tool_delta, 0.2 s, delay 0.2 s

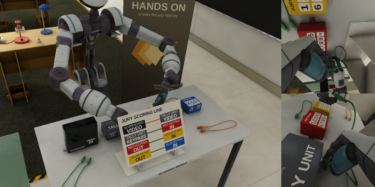R 22 1219 1258, -7 98 18, 95 1 31, 8, tips 21 42 153, 30 72 155, 5 70 154. L 167 1080 1384, -53 0 -85, 14 -99 -9, 0, tips 23 -44 153, 24 -73 155, 9 -55 81. Base. Camera 1268, 3 58 81, 100 -6 0

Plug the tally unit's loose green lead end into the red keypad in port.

R507499502500500500492t503524492i499482493m501492496 L499501500500500500500t500495499i500505499m500500500 B500500500
